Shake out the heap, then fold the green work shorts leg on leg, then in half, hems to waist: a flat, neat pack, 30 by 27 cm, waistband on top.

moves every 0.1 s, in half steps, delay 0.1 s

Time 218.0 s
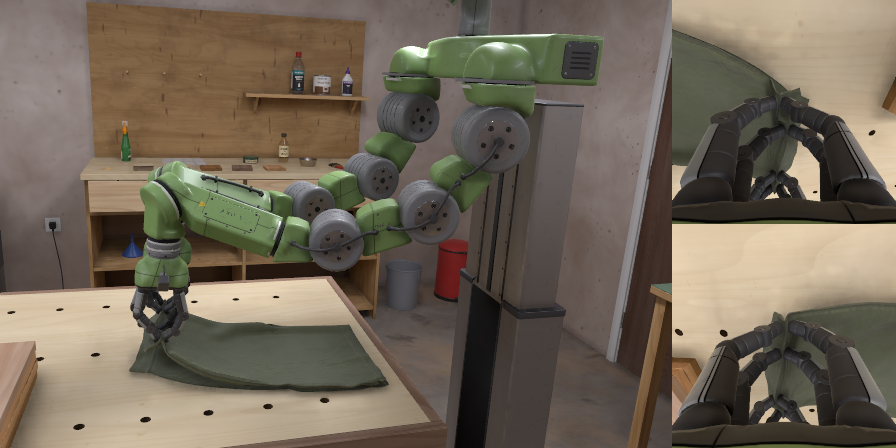C515 R416623538492600498596509527003t518492645i518511646m482505646r482490646e488576577 L422623506492600497404491473000t518502645i518486646m482497645r482512644e504575510

hold
hold
R510490504499500501500 L511490503500500503500
R517482506498500504500 L518482505498500504500
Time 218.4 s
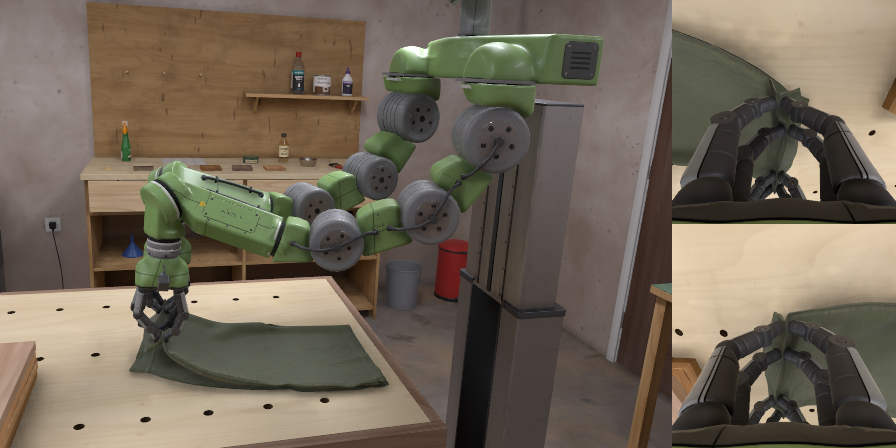C515 R416622538491600498596509527003t518492645i518511646m482505646r482490646e488576577 L422622506492600497404491473000t518502645i518486646m482497645r482512644e504576510

R525474509498500507500e517522506 L527474508498500507500e507502502
R531470509498500507500e521522508 L534468509498500507500e525516503
R537468509498500507500e524516508 L541468511498500507500e530522505
R539468509498500507500e524516508 L542470510498500507500e530520505
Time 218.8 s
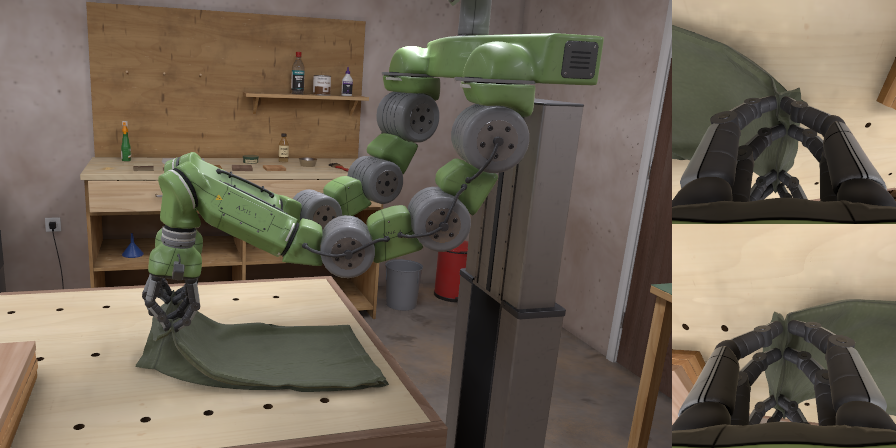C515 R421617540487599496595514527003t518492645i518511646m482505646r482490646e492581578 L428617507487599496405486473000t518502645i518486646m482497645r482512644e509579511

R541470511498500507500 L542470510497500506500
R539474512498500507500 L542474512497500506500
R542474512500500506500r500544467 L544474514498500507500
R545474512500500506500 L548476513498500507500
